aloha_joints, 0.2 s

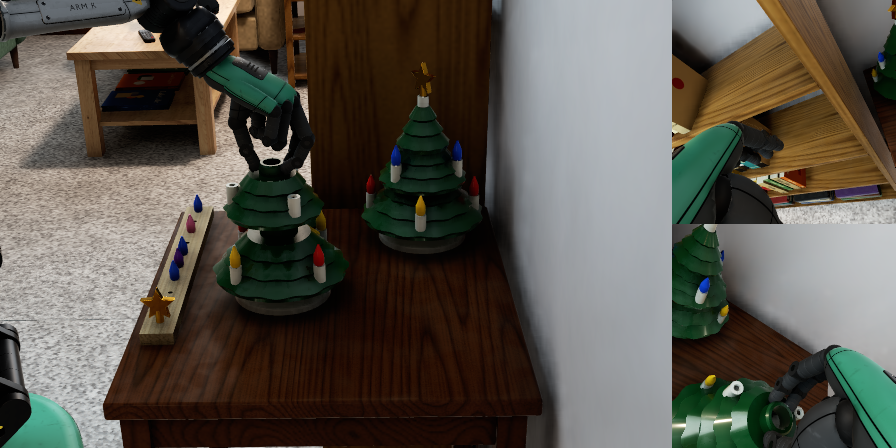R joints 60 95 -54 114 61 -63 58, 481 -468 185, 1 0 -100, 87 -49 1, 24, tips 15 27 124, 25 64 126, 6 66 124, -10 43 56, -22 42 51. L joints 110 11 -79 96 65 -98 80, 490 -84 323, 0 0 -100, -100 0 0, 96, tips 15 12 123, 21 -106 124, 4 -106 125, -13 -107 122, -28 -104 102. Torso joints 222. Camera 169 -1526 605, 31 85 -42, 93 -36 -3
[1.912, 0.192, -1.374, 1.668, 1.132, -1.706, 1.402, 1.00, 0.015, 0.012, 0.123, 0.021, -0.106, 0.124, 0.004, -0.106, 0.125, -0.013, -0.107, 0.122, -0.028, -0.104, 0.102, 1.053, 1.664, -0.947, 1.994, 1.065, -1.101, 1.008, 0.25, 0.015, 0.027, 0.124, 0.025, 0.064, 0.126, 0.006, 0.066, 0.124, -0.010, 0.043, 0.056, -0.022, 0.042, 0.051, 0.222]

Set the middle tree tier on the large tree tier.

[1.911, 0.192, -1.374, 1.670, 1.132, -1.707, 1.403, 1.00, 0.015, 0.012, 0.123, 0.021, -0.106, 0.124, 0.004, -0.106, 0.125, -0.013, -0.107, 0.122, -0.028, -0.104, 0.102, 1.042, 1.635, -0.949, 2.002, 1.032, -1.112, 1.040, 0.09, 0.018, 0.049, 0.117, 0.022, 0.048, 0.121, 0.006, 0.059, 0.121, -0.010, 0.043, 0.055, -0.021, 0.042, 0.051, 0.222]
